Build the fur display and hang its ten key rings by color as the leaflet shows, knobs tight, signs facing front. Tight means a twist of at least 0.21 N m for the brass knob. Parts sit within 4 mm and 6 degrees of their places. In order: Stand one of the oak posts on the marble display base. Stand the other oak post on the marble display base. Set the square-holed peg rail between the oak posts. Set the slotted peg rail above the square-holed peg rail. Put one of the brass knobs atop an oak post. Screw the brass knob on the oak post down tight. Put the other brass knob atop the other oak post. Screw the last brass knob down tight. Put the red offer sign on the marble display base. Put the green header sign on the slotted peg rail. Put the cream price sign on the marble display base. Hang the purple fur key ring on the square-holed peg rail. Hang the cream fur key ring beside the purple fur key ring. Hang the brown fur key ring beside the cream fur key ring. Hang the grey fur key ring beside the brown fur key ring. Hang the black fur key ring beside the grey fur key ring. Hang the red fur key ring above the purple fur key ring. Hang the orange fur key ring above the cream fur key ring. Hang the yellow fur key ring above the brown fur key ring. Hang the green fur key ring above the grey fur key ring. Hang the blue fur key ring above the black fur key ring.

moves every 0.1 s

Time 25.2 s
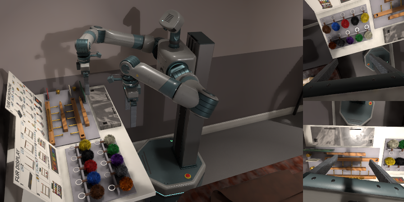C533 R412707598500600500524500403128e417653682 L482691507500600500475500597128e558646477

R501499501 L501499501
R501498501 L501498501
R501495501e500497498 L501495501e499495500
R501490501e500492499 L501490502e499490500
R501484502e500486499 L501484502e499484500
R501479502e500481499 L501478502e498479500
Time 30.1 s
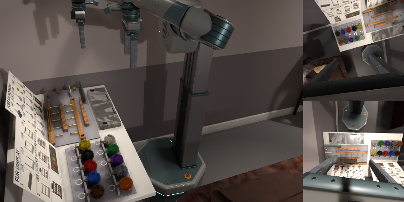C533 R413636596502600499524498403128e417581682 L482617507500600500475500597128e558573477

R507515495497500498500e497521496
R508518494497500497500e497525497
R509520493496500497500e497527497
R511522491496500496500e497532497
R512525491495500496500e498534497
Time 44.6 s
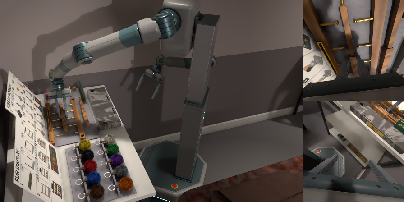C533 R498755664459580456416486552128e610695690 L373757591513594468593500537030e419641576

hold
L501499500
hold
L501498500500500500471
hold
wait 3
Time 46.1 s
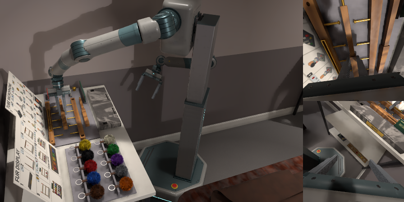C533 R498755664459580456416486552128e610695690 L373751591512594469593500537023e417634571

L519452526515497503500e493454453
L529450539521496505500e498455444
L536450551527495506500e504461440
L541452560531495507500e509470441
L544454566534495507500e513479444
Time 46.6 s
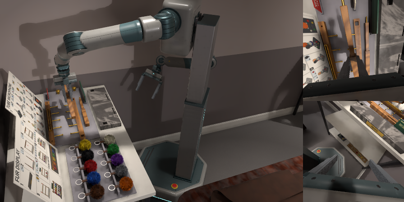C533 R498755664459580456416486552128e610695691 L382733606504600497591497541023e417617549

L544457571536496508500
L543459574538496508500
L539462578538496509500
L535465581538496509500
L527467584537497510500
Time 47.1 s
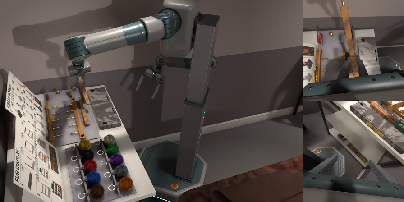C533 R498755664459580456416486552128e610696691 L397718635491590543590489543023e423618533

L519469586536498510500
L506471583533498510500
L494476576530498509500
L488489563524498507500
L486503548519498506500
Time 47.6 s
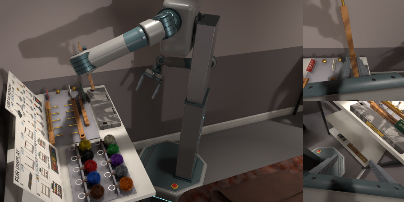C533 R498755664459580456416486552128e610696690 L398709665479563575590482539023e427638536

L490514531514499505500
L494519517510499504500
L497515507506499503500
hold
hold
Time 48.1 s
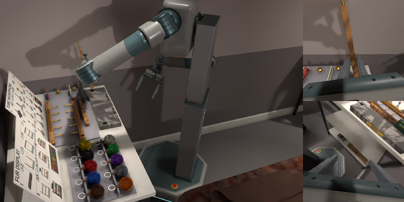C533 R498755664459580456416486552128e610696690 L395714673476551583591482538023e432651540

hold
hold
hold
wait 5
L501503501
L502508501
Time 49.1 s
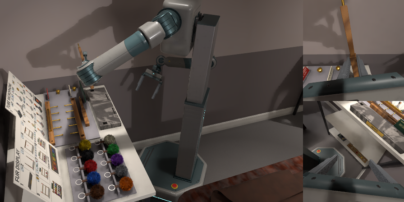C533 R498755664459580456416486552128e610696690 L395715673476551583591482538023e432652540

L502512501
L502513501
L500509502
L499506504
L497502503
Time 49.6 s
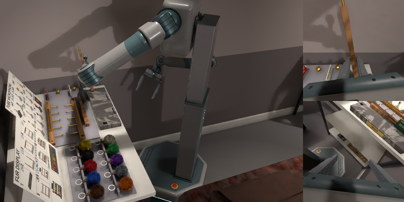C533 R498755664459580456416486552128e610696690 L395719674476551583591482538023e433654542

L498500502501500501500
L505499498504500506500
L513499494506500512500
L519500492508500516500
L520501491508500516500
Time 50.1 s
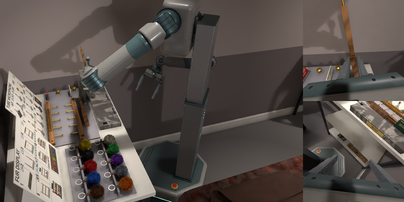C533 R498755664459580456416486552128e610696691 L397720673472545585592489537023e439662539

L514501493506499512500
hold
hold
hold
L501499500
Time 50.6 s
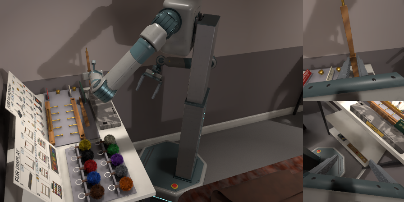C533 R498755664459580456416486552128e610696691 L401720671467538586593496537023e449671536

hold
L502499499
L505502498501500503500
L508506497502500505500
L508510496502500505500
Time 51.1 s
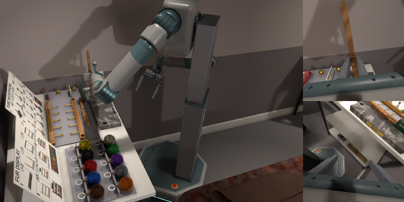C533 R498755664459580456416486552128e610696691 L402721671466536587593499537023e451673536

L507511497
L504508498
hold
hold
hold
L502501500499500499510
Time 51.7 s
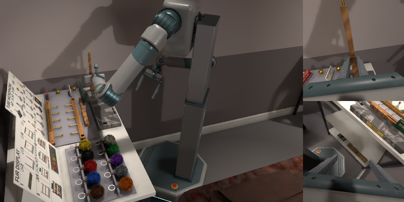C533 R498755664459580456416486552128e610696691 L403724670465534587593500537023e456677536

L502501500499500499506
L502500500
hold
hold
hold
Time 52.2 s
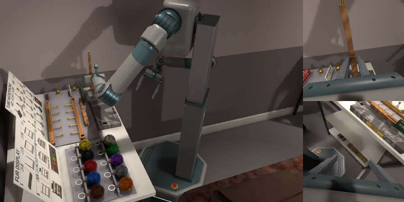C533 R498755664459580456416486552128e610696690 L403724670465535587593500537029e455677536

L502496496
L504493490
L508487479
L513480468499500500500
L517478459494501498500
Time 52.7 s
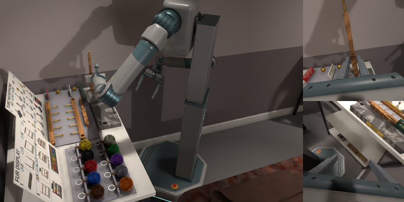C533 R498755664459580456416486552128e610696691 L406720664465536587593500537029e457674530

L518482452486503494500
L515491449478504489500
L512504447472505486500e454419478
L507513448468506484500e455423491
L504518449466507484500
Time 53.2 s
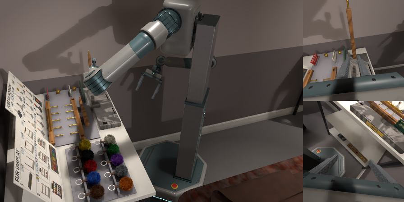C533 R498755664459580456416486552128e610695691 L410719644477565573594496533029e445650517

L499518450465507484500
L494516450463507485500
L489514450461506486500
L485512449459504487500
L484514448457502488500
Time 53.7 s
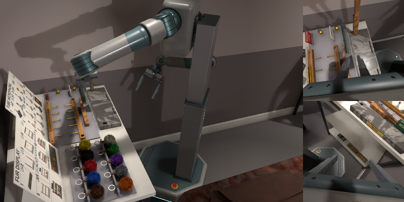C533 R498755664459580456416486552128e610695690 L407726624497594534595493529029e431631525

L485519448456499490500e467484558
L487526451456498491500
L490534457457496492500
L493536467463496493500
L497533478471497495500
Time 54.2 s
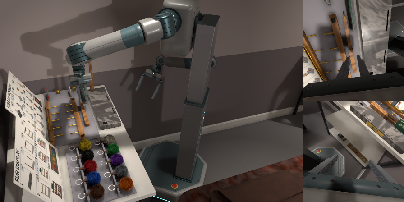C533 R498755664459580456416486552128e610695690 L402739607510598481594498535029e420630548

L499524488481499497500
L501514494489500498500
hold
L500501499
hold
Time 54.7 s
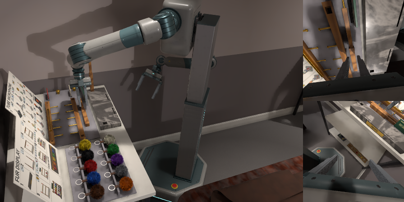C533 R498755664459580456416486552128e610695690 L402744605513594468593500536029e419634559

hold
hold
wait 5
L500508500
L500517499
L500528499
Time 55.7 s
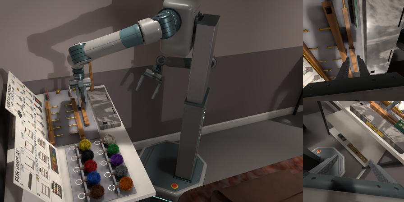C533 R498755664459580456416486552128e610695690 L402746605512594468593500536029e419636560

L500533499500499501500
L500531500
L501525500e504514512
L501515500
hold
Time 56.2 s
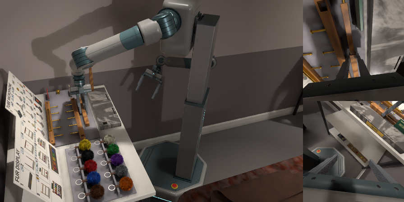C533 R498755664459580456416486552128e610695690 L402757604512594468593500537029e421642564

hold
hold
hold
L501499500500500500471
hold
hold
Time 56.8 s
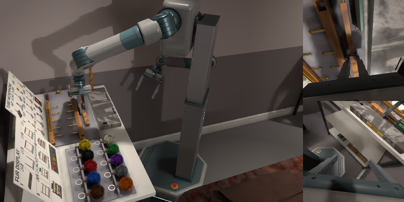C533 R498755664459580456416486552128e610695690 L402758604512594468593500537024e421643564

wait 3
L501498500
L501492500
L501484500
L501474501504501499500
L503465501509502497500
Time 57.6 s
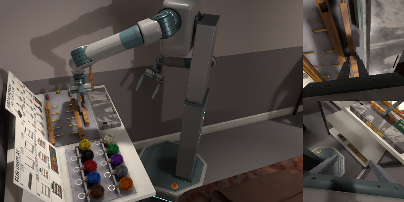C533 R498755664459580456416486552128e610695690 L402754605512594469593500536023e420640562

L508457499518504494500
L513451497526507491500
L519451494532509488500
L522451492535512487500
L525455491536514488500e529483425
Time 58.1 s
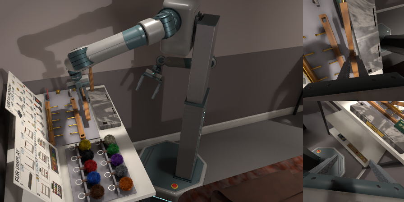C533 R498755664459580456416486552128e610695691 L408735603523597503595477521023e425631537

L526459490536516489500
L527463488535517490500
L528466487533518490500
L528469485532520492500
L529471483532521493500
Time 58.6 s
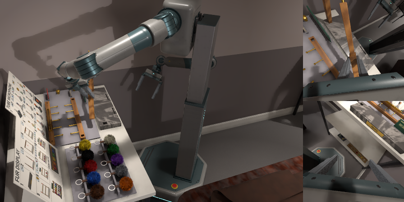C533 R498755664459580456416486552128e610695691 L418722598540583538592463483023e437628514

L530473481531523494500
L532476479530524495500
L534478477530526497500
L536480474530528499500
L538481471530530501500e512504489
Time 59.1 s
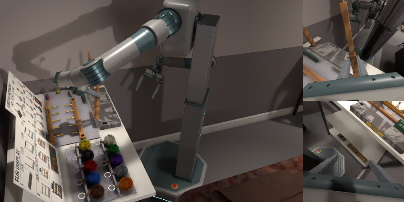C533 R498755664459580456416486552128e610695691 L431713589559563551577476441023e446631505

L539482469529530502500e510502491
L539485468527530504500
L538489468524529505500
L533499471521526506500
L527509476518522506500
